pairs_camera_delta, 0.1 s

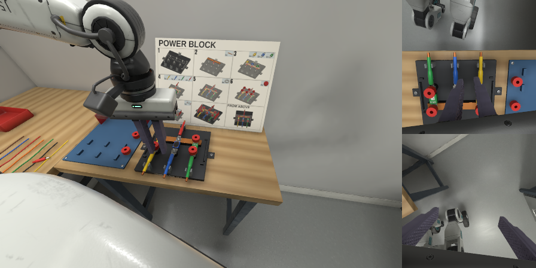R 408 114 138, 0 70 71, 69 52 -51, 128. L -119 39 368, -2 70 71, -100 -2 0, 22. Base. Camera 364, 0 -70 -71

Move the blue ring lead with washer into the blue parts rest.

R: position x=+0 y=+0 z=+0 rotation rx=+0.1 ry=-0.1 rz=+0.1 | L: position x=+25 y=+8 z=-2 rotation rx=-0.2 ry=+5.6 rz=+4.2 | base forward=+0 left=+0 turn_left=+0.0
